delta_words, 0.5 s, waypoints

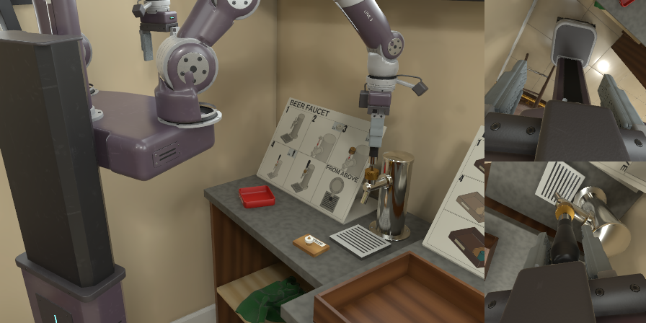R 317 379 1025, 0 100 -1, 30 1 95, 42. L -228 213 1258, 0 100 0, 83 0 -55, 94. Base. Camera 674, -1 39 92, 100 2 0

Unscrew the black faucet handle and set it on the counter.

R down 1 cw 63 tipright 1 L right 0
